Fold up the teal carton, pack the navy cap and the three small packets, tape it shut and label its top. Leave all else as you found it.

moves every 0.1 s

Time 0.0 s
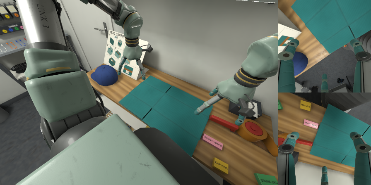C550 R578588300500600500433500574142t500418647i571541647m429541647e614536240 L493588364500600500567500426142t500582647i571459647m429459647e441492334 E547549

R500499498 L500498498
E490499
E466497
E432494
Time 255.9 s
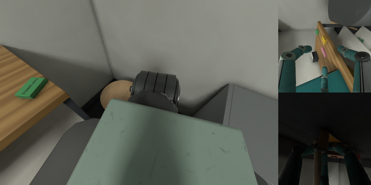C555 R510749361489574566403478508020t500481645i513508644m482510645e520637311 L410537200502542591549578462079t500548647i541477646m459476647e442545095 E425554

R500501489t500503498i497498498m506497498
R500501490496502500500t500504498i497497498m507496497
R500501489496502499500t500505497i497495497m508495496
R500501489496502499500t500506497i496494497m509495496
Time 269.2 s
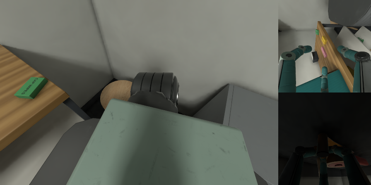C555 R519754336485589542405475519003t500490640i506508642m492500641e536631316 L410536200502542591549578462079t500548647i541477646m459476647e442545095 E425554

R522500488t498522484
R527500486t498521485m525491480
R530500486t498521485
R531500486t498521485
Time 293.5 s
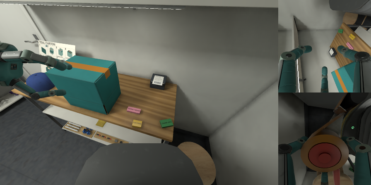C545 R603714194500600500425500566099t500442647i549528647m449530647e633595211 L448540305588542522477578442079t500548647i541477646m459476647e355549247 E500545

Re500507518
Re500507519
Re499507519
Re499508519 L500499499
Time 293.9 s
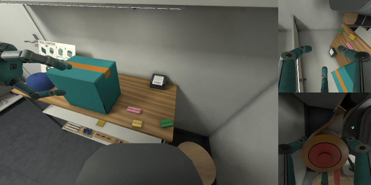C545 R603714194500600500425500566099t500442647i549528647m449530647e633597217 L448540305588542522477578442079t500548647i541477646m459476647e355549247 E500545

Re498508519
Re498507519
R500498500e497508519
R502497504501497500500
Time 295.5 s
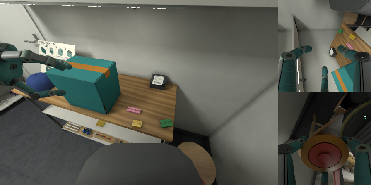C545 R614700230494596528401491510099t500442647i549528647m449530647e640582232 L448540305588542522477578442079t500548647i541477646m459476647e355549246 E500545

R498453559503487511500
R495449562501489513500t500538493i453474484m547469485
R494447561500490514500
R494452554500491513500
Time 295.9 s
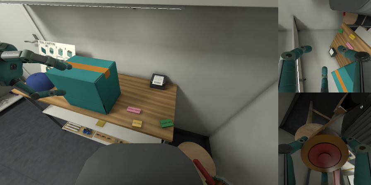C545 R613688247480594528402479499099t500443647i548529647m449529647e644565230 L448540305588542522477578442079t500548647i541477646m459476647e355549246 E500545

R494458546500493511500
R495464539499494509500
R494464540499494509500
R493459548499493511500
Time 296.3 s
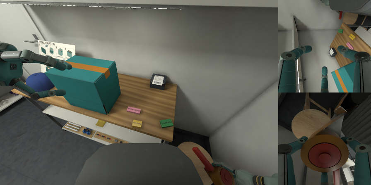C545 R612676261468591525405469492099t500442647i548529647m449529647e645556227 L448540305588542522477578442079t500548647i541477646m459476647e355549246 E500545

R492453556500491512500i454472484
R492448561500489510500
R494448562499487507500
R497449562499485502500
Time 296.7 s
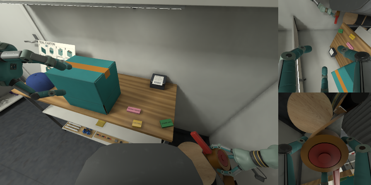C545 R609660282455587519411459480099t500442647i548529647m449529647e645553227 L448540305588542522477578442079t500548647i541477646m459476647e355549246 E500545

R499451562500484497500
R500453561500482492500
R502454561501481488500
R503455561501480486500
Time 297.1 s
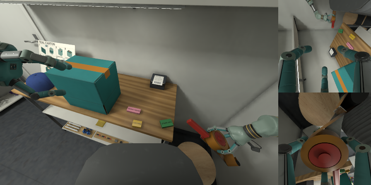C545 R610646301459591510414466463099t500442647i548529647m449529647e645557233 L448540305588542522477578442079t500548647i541477646m459476647e355549246 E500545

R504456561502480485500m548471485
R503456561501479485500e491515553
R503455561501479485500e487511559
R502455561501479485500e483505564
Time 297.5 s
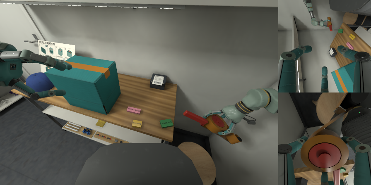C545 R611635318471596504419478445099t500442647i549528647m449529647e643562248 L448540305588542522477578442079t500548647i541477646m459476647e355549246 E500545

R502455560501479485500e480497564
R501455560502479485500
R502456559502479485500
R502456557502480486500
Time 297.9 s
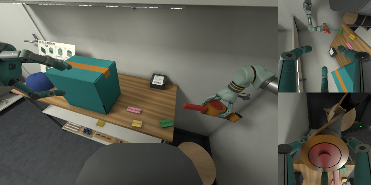C545 R613620339488599500433493426099t500443647i549528647m449529647e637560267 L448540304588542522477578442079t500548647i541477646m459476647e355549245 E500545

R501461551501482487500
R501469539501486490500
R500478526501490493500
R501487513
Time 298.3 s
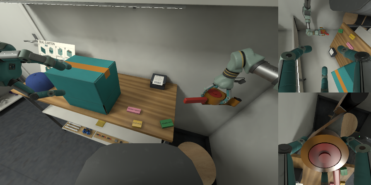C546 R614612351499600500445499417099t500443647i549528647m449529647e629555281 L448540304588542522477578442079t500548647i541477646m459476647e355549245 E500545

hold
R500496501
hold
hold
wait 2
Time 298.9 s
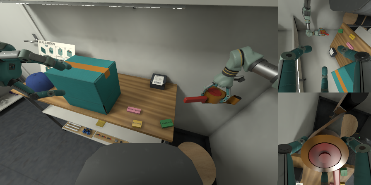C546 R614611352500600500446500416099t500443647i549528647m449530647e628554283 L448540304588542522477578442079t500548647i541477646m459476647e355549245 E500545

hold
R499497497
hold
hold
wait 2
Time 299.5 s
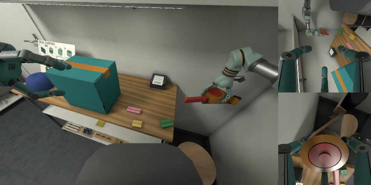C546 R614611352500600501446500416099t500443647i549528647m449530647e628554282 L448540304588542522477578442079t500548647i541477646m459476647e355549245 E500545

B500503499
R500497499 B501514495
B503530490
B505544485
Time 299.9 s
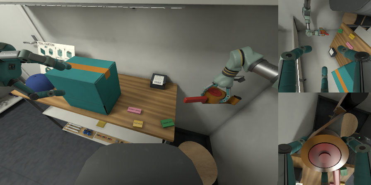C545 R613612352499600501446500416099t500443647i549528647m449529647e625554283 L447539304588543522476578443079t500548647i541477646m459476647e351549245 E500545

B507552483
B507553483
B506548485
B504537488
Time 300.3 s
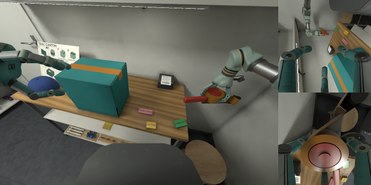C546 R615610352501600500446501416099t500443647i549528647m449530647e630554282 L448540304588542522477578442079t500548647i541477646m459476647e357549245 E500545

Ri455472484 B502521492
B501508496
B502507497
B505516494
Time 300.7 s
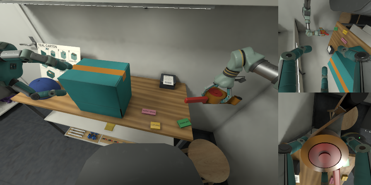C545 R615611352499600501446500416099t500443647i549528647m449530647e628554282 L449540304588543522476578443079t500548647i541477646m459476647e354549246 E500545

B508528489
B511539485
B514547482
B516554480
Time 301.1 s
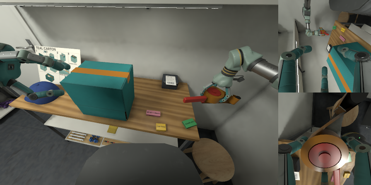C545 R613611353500600501446500416099t500443647i549528647m449530647e627554283 L447540305588542522477578442079t500548647i541477646m459476647e354549245 E500545

B518559478
B519562476
B520564474
B520565474
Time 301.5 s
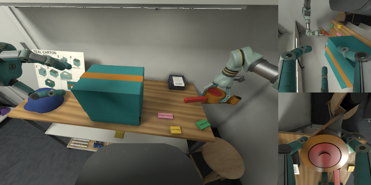C545 R614611352500600500446500416099t500443647i549528647m449530647e628554283 L448540304588542522477578442079t500548647i541477646m459476647e354549246 E500545

B520565475
B519563476
B518559477
B516553479
